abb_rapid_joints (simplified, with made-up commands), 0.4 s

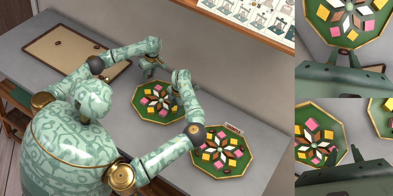R joints 130 21 -99 78 -109 111 36, 620 -107 94, 1 0 -100, -27 -96 0, 44. L joints 112 11 -67 51 130 -141 -14, 693 132 93, -1 0 -100, -96 28 1, 33. Torso joints 121. Base. Camera -329 -685 1377, 52 42 -74, 68 -73 8
T_ROB_R: MoveAbsJ [129.7,21.4,-99.5,78.5,-108.9,111.0,35.6], v10, fine, tool0;
T_ROB_R: g_MoveTo 44.3;
T_ROB_L: MoveAbsJ [112.3,11.0,-66.5,50.5,130.4,-141.2,-14.0], v10, fine, tool0;
T_ROB_L: g_MoveTo 32.9;
Set_torso [121.0];
Set_base [0.0,0.0,0.0];

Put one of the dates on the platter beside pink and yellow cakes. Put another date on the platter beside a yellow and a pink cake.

T_ROB_R: MoveAbsJ [130.7,26.7,-99.5,87.1,-107.8,110.4,28.1], v100, fine, tool0;
T_ROB_L: MoveAbsJ [112.6,8.5,-66.2,47.7,128.7,-140.4,-15.1], v40, fine, tool0;
T_ROB_L: g_MoveTo 30.7;
